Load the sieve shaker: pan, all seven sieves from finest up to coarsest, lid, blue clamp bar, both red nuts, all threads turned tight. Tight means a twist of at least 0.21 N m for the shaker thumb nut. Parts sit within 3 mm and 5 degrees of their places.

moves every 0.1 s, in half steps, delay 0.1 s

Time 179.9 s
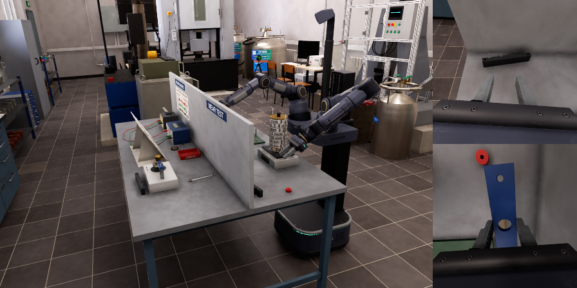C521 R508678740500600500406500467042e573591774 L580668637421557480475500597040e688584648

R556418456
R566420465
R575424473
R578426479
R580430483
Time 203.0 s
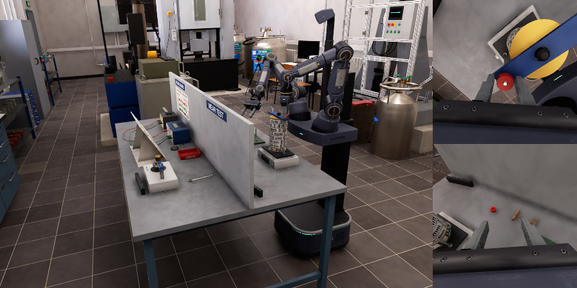C521 R544651770452557433419500559060e597570866 L596633700500600500530500596038e668544695

hold
L501500499499500501462
hold
hold
hold
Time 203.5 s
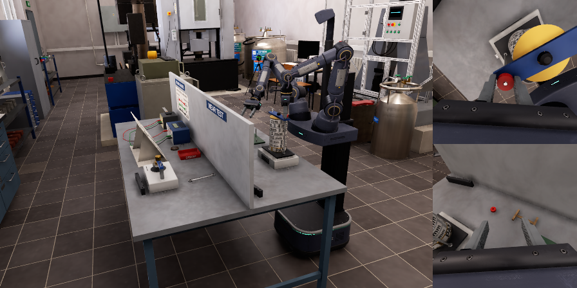C521 R544651770452557433419500559060e597570866 L596633700500600500528500596028e668544695

L501498499
hold
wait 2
L501498499500544500500
L501498499500588500500
L501498499500608500500
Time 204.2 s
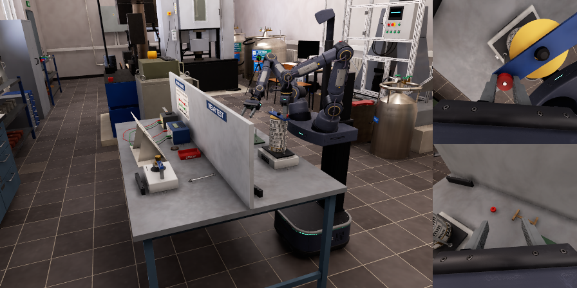C521 R544651770452557433419500559060e597570866 L596633700500600500556500583027e668544694

L501498499500608500500
L501498499500604500500
L501498499500606500500
L500498497500608500500
L500498497500608500500
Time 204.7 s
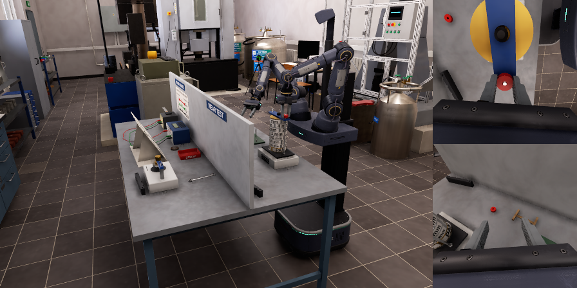C521 R544651770452557433419500559060e597570866 L596633700500600500600500498027e668544693

L500498497499606501500
L500498497499606501500
L500498497497608500500
L500498497499608501500
L499498499499606501500
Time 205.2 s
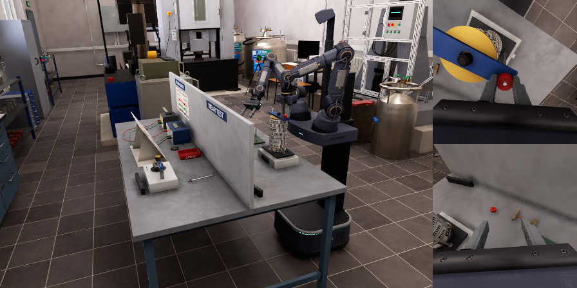C521 R544651770452557433419500559060e597570866 L597633700500600501553500415027e669544693

L499498499499604501500
L499498499499606501500
L499498499499608501500
L499498499499606501500
L497498500499608501500
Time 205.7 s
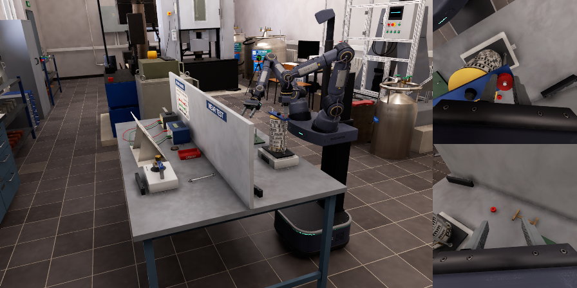C521 R544651770452557433419500559060e597570866 L597633700501600500460500408027e669545692

L497498500499608501500
L497498500499608501500
L499498501499606501500
L499498501499608501500
L499498501499610501500
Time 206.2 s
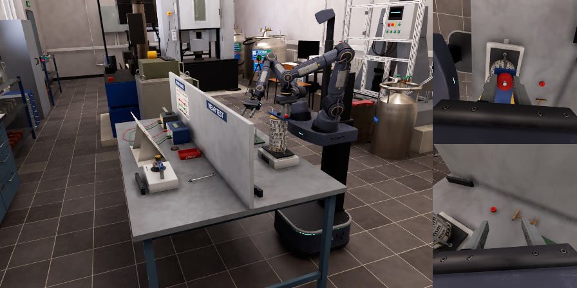C521 R544651769452557433419500559060e597570866 L596633699501600500402501482027e668545691

L499498501499608501500
L500498500500606500500
L501498501500608500500
L501498501499606501500
L501498501500606500500
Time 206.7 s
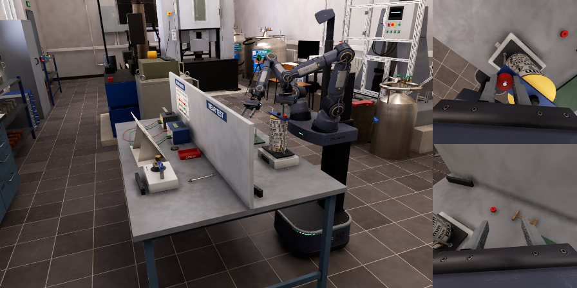C521 R544651770452557433419500559060e597570866 L596633700500600500432500574027e668545690

L501498501500604500500
L501498501500598500511
L503498500500562500500
hold
hold
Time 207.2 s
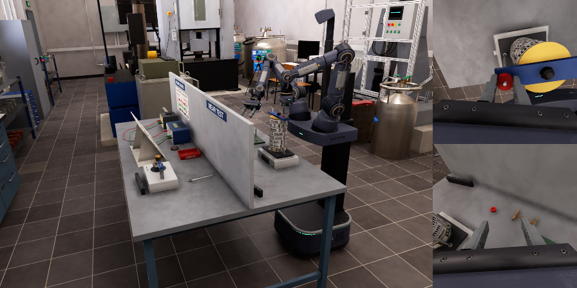C521 R544651770452557433419500559060e597570866 L596633700500600500492500600035e668546689

hold
hold
L501500501500492500500
L501500501500456500500
L501500499500418500500
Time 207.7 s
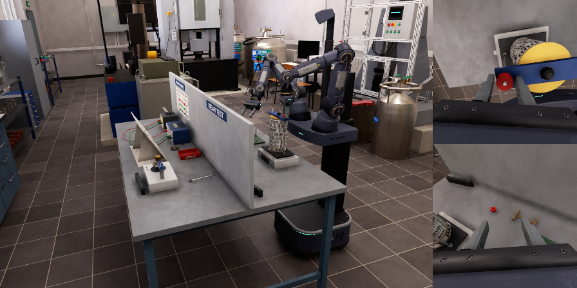C521 R544651770452557433419500559060e597570866 L596633700500600500478500598038e668546689

L503500500501398501500
L503498500501394501500
L503498500500396500500
L501500499500392500500
L501500501500392500500
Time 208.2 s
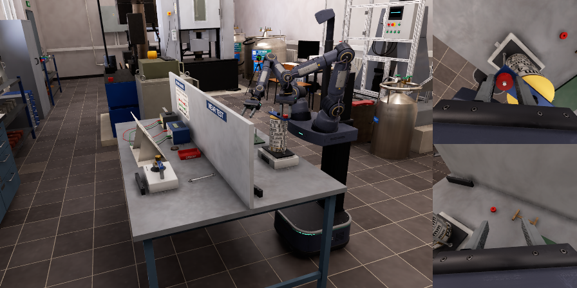C521 R544651770452557433419500559060e597570866 L596633700500600500407500537038e668545690

L503498500500396500500
L503498500500396500500
L503500500500396500500
L503500500500396500500
L503498500500394500500
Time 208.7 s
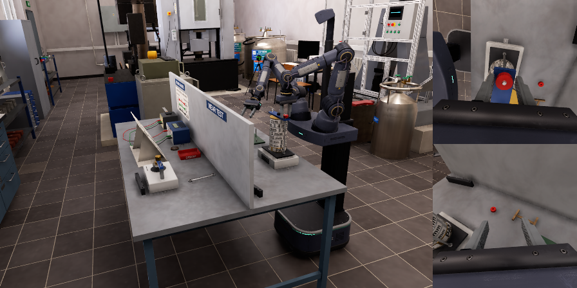C521 R544651770452557433419500559060e597570866 L596634700500600500417500444038e668545691

L503498500500394500500
L501498501500394500500
L500500500500392500500
L501500499501394501500
L503500500501394501500
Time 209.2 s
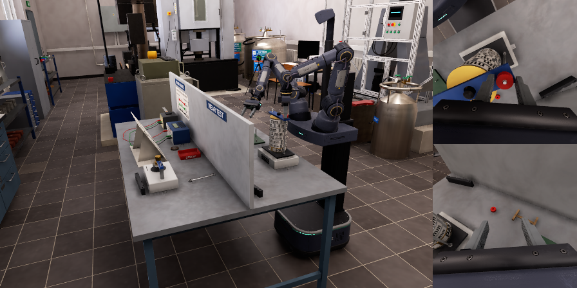C521 R544651770452557433419500559060e597570866 L596634700500600500502500400038e668545692

L504498501500396500500
L503498500500396500500
L501498499500394500500
L503500500500396500500
L503500500500394500500
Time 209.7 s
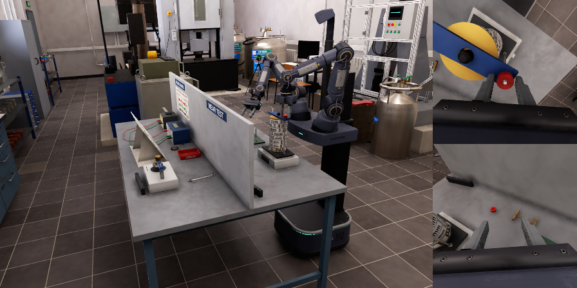C521 R544651770452557433419500559060e597570866 L596633700500600500584500446038e668544693

L501498501499394501500
L501498501499396501500
L503500500501396501500
L503500500501396501500
L503498500500396500500
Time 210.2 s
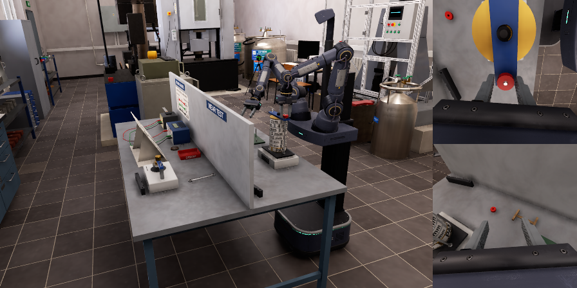C521 R544651770452557433419500559060e597570866 L596633700500600500592500540038e668544694

L503498500500392500500
L501500499501394501500
L503500500501402501500
L503498500500438500500
hold
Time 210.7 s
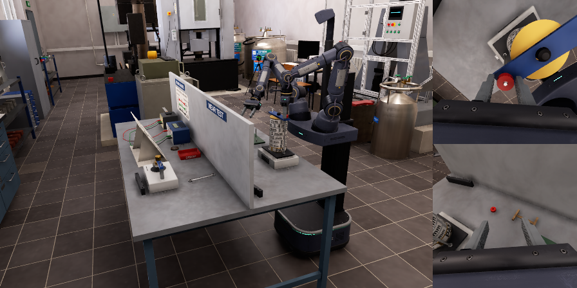C521 R544651770452557433419500559060e597570866 L596633700500600500530500596038e668544694

hold
L503500500500500500462
hold
hold
hold
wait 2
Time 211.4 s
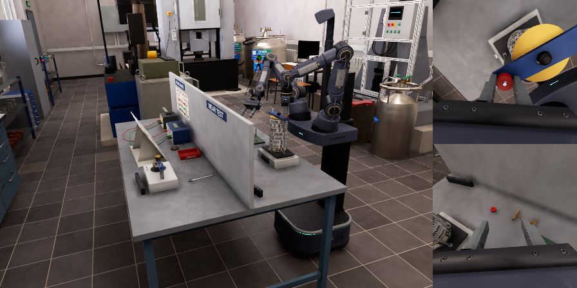C521 R544651770452557433419500559060e597570866 L596633700500600500528500596029e668544694

hold
hold
L501498499499544501500
L501498499499588501500
L501498499500604500500
L501498499500608500500
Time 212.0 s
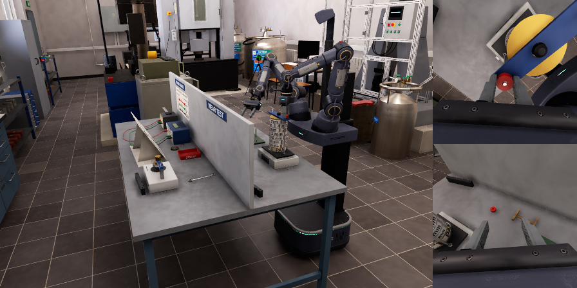C521 R544651770452557433419500559060e597570866 L596633700500600500564500577029e668544694

L501498499499608501500
L501498499499606501500
L500498497499604501500
L500498497499606501500
L500498497499608501500
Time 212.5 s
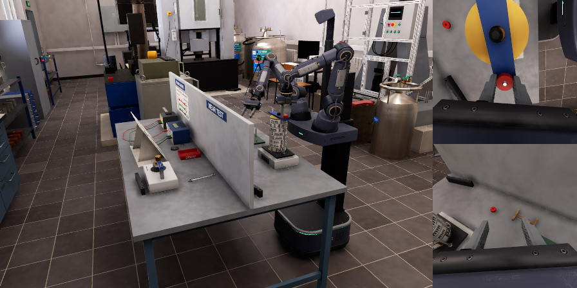C521 R544651770452557433419500559060e597570866 L596634700500600500599500489029e668544693

L500498497499608501500
L500498497499606501500
L500498497499604501500
L499500499499606501500
L499500499499606501500
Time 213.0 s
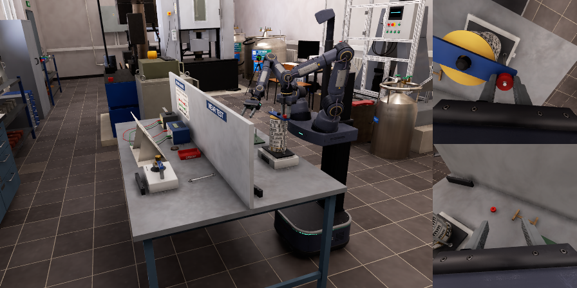C521 R544651770452557433419500559060e597570866 L597634700500600500545500411029e668545692

L499500499499606501500
L499500499499608501500
L499500499499604501500
L499500499499604501500
L497500500499608501500
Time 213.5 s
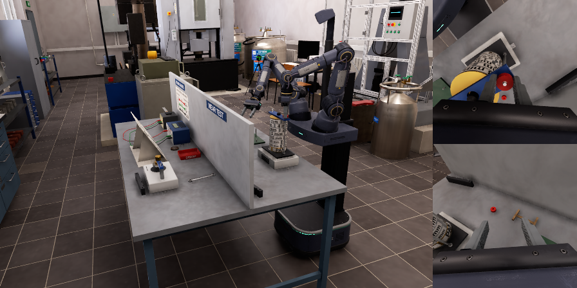C521 R544651770452557433419500559060e597571866 L597634700500600500451500413029e668545691

L497500500499608501500
L499500501499606501500
L499500501499606501500
L499500501499608501500
L499500501500606500500
